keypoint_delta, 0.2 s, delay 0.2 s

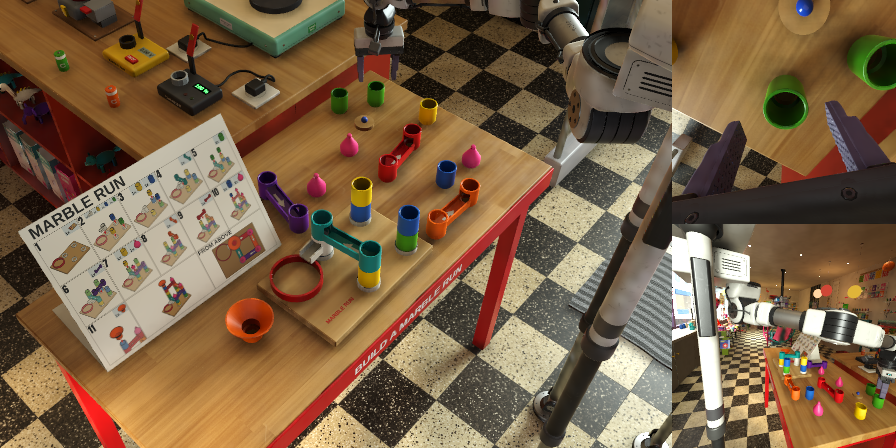R 97 1058 1430, 1 100 0, -100 1 -7, 68. Base. Camera 1145, 0 74 67, 100 0 0

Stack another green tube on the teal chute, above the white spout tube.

R500518499498500501497499501 B500500500
